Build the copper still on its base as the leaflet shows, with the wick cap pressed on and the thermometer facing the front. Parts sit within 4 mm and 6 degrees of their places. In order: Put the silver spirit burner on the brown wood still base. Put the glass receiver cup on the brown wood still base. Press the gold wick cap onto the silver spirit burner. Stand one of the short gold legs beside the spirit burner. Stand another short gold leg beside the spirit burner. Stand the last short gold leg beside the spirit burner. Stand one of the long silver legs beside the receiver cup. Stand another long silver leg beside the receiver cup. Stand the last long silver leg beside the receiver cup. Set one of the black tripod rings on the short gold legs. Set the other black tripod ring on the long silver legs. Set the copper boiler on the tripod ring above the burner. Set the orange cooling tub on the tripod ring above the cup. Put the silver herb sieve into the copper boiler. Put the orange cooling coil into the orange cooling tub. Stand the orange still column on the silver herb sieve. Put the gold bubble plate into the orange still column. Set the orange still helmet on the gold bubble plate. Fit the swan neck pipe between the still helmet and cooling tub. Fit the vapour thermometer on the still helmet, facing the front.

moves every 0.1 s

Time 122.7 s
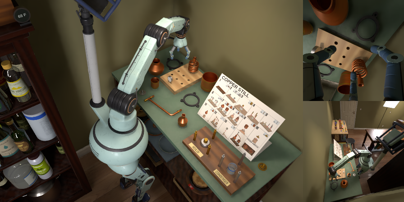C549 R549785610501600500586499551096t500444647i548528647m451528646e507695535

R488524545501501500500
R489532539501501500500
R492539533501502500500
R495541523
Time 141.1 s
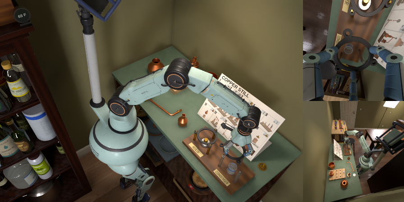C549 R605776415500600501591499542088t500449647i545526646m454526647e529681448

R508510472499502500500
R506511482499502500500
R503508492
hold
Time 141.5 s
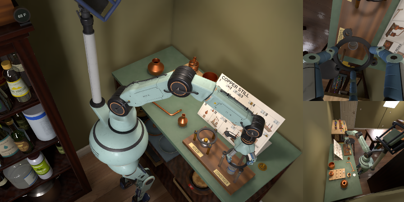C549 R607780408500600500592500540088t500449647i545526646m454526647e533687443

hold
hold
hold
R500501500500500499500
R499502500
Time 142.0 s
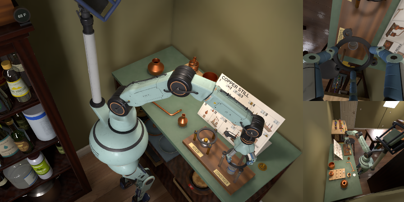C549 R607780408501600500592499540088t500449647i545526646m454526647e533687443

R499503500
R500504500
R500505500
R500505500
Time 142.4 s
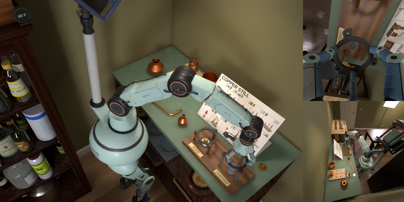C549 R607782408501600500592499540088t500449647i545526646m454526647e533687443

R500505500
R500505500
R500505500
R500505500
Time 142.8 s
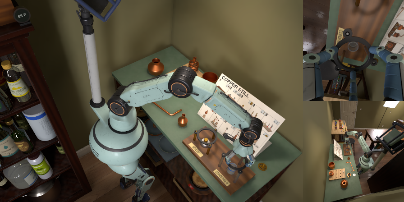C549 R607784408501600500592499540088t500449647i545526646m454526647e534688443

R499505500
R499505500
hold
hold
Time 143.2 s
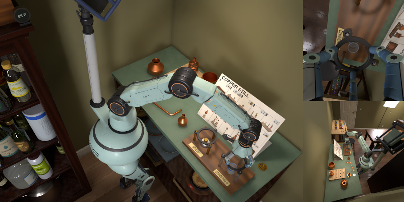C549 R607786408501600500592499540088t500449647i545526646m454526647e534688443

hold
R500500500t500517498i476486496m525487496
R500499500t500501500i494496500m507497500
R500498500t500490500i507504500m494504500
R501494500t500488500i509506500m491506500
R500491500t500487500i510506500m490507500
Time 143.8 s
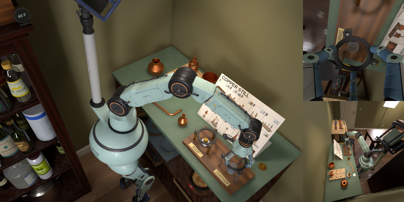C549 R607786408501600500592499540094t500444647i547527647m453527647e534688443

R500494500t500495500i505503500m495503500
R500498500t500500499
R500500500t500502500
hold
R499499501t500506500i496497500m504498500
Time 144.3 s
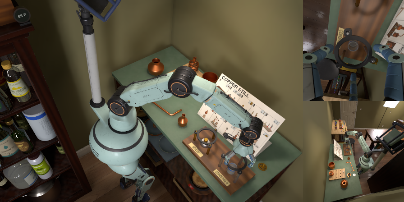C549 R607783408501600500592499540109t500438647i554532647m445531647e534688443

R497495505t500505500i500499500m500500499
R495490512t500506500i492495500m508495500
R490489522500499500500t500501500i496498500m504498500
R485491531m505497500
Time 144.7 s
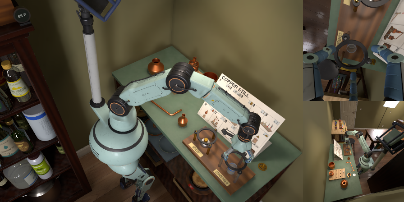C549 R604780413501600500592499540097t500444647i549528647m451528647e531683446

R481494539t500501500i496498500m504498500
R479496545t500502500
R478498547t500503500
R477500548t500504500
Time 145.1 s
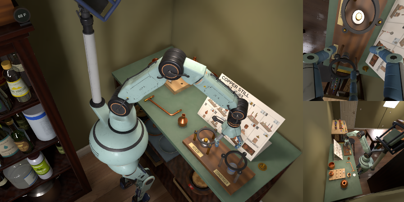C549 R596778432502600500592499540091t500445647i546526647m454527647e522673456

R477501548t500506500i491495499m510494499
R477501548t500515498i479488496m521488496
R477501548t500499500i501501500m499501500
R477501548t500496500
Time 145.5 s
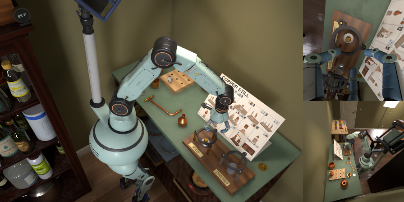C549 R585779453502600500591499540064t500455646i533519645m467519645e514666466

R477501548
R478502548
R478502547i502501500m498501500
R478501547
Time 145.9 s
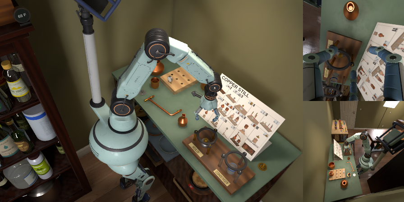C549 R577779472502600500591499540086t500449646i544526647m456526647e506662474

R477501548
R477502548501499501500
R477502548
R478502548
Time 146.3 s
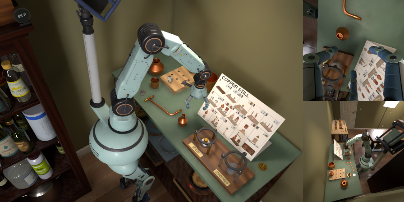C549 R565780495501600500591499541087t500449646i545526647m456526647e500660480

R478501548
R477501549
R478501548
R478502548
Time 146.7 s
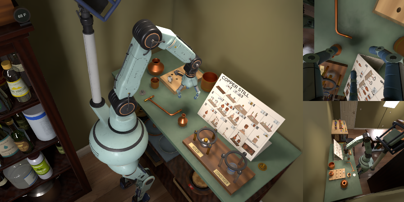C549 R555781516501600500591499541087t500449646i545526647m456526647e496660486

R478502548
R478502549
R478502548
R478502548
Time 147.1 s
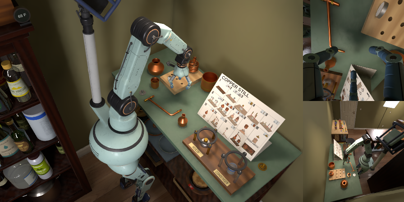C549 R544782537501600500591499541087t500449646i545526647m456526647e495661494

R478501549501499500500
R478501549
R477502549
R477502549
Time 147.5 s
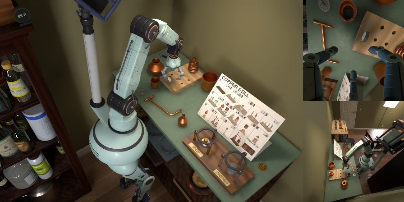C549 R534782558501600501591499542087t500449646i545526647m456526647e494664503

R478502549
R478502549
R478503549
R478503548
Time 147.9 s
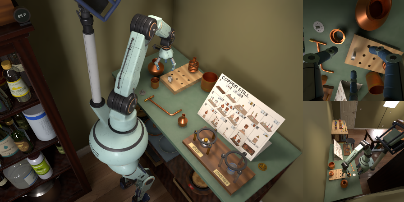C549 R524783579501600501591499542087t500449646i545526647m456526647e492670515

R478504548
R478506547
R480508541
R483510536
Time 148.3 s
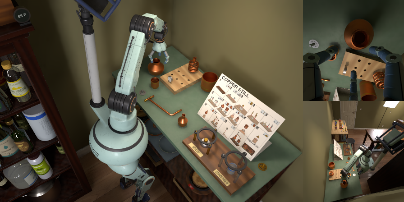C549 R514786599501600501591499542087t500449646i545526647m456526647e490678528

R488512526501499501500
R492512517
R496508508
R499503502
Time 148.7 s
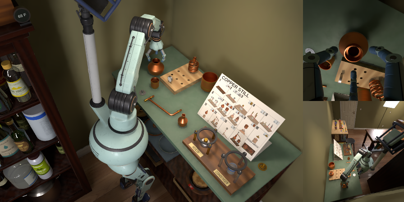C549 R510790608500600501591499542087t500449646i545526647m456526647e489684534

hold
hold
R501509500t500505500i496498500m504497500
R501518500
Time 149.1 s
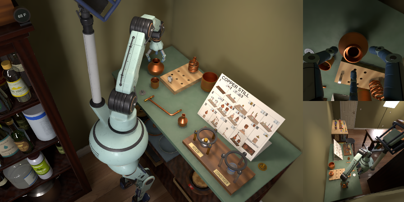C549 R510791608500600502591499543087t500449646i545526647m456526647e489685535

R501519500t500505500i496498500m504497500
R500515499t500505500i496497500m504498500
R500508499t500505500i496497500m504498500
R500503500t500505500i496497500m504498500
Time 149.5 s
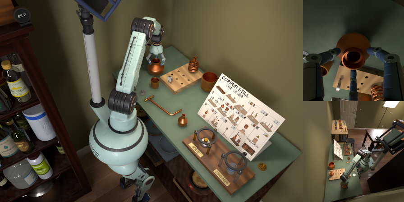C549 R510798607500600501590499543073t500456646i539522647m461522647e490687537

Rt500505500i495498500m504498500
Rt500505500i495498500m504498500
Rt500505500i495497500m504497500
Rt500505500i495497500m504497500
